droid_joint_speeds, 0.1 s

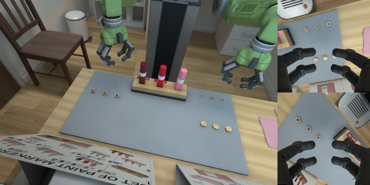R joints -1 -28 64 77 121 147 -13, 426 -189 924, 0 1 -100, -71 70 0, 30, tips 19 -23 131, 18 23 131, -18 23 131, -18 -23 131. L joints 12 -24 59 78 120 148 3, 424 271 916, 0 0 -100, 25 97 0, 30, tips 18 23 131, 18 -23 131, -18 -23 131, -18 23 131. Torso joints 770. Base. Camera 913 -11 1326, -65 -11 -76, -21 98 4

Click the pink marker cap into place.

[0.14, 0.08, -0.18, 0.02, 0.14, -0.18, 0.00, 0.77, 0.000, 0.000, 0.000, 0.000, 0.000, 0.000, 0.000, 0.000, 0.000, 0.000, 0.000, 0.000, 0.00, 0.00, 0.00, 0.00, 0.00, 0.00, 0.00, 0.76, 0.000, 0.000, 0.000, 0.000, 0.000, 0.000, 0.000, 0.000, 0.000, 0.000, 0.000, 0.000, 0.000, 0.000, 0.000, 0.00]
